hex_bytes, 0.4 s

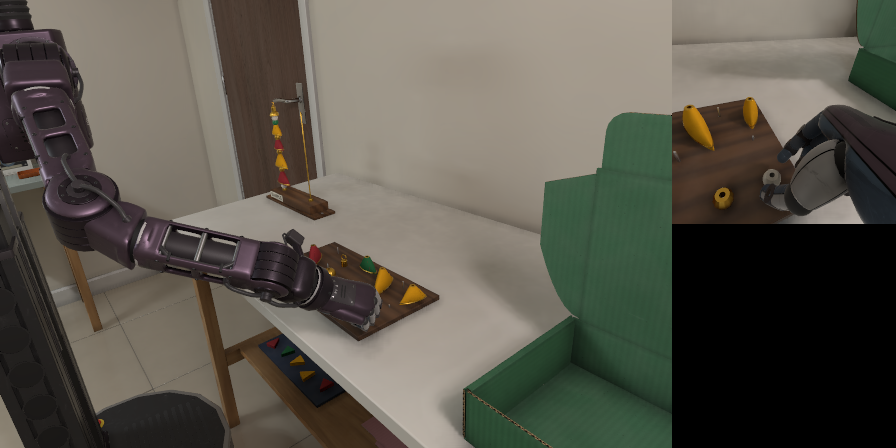R 2 425 658, 10 82 56, 98 0 -17, 14, tips 12 21 105, 13 58 105, 5 37 63, -8 34 56, -18 33 51. Base. Camera 458, -3 38 93, 100 9 0

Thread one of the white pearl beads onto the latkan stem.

7E0809869800800800D43800800800800800800800800800800800800800800800800800800
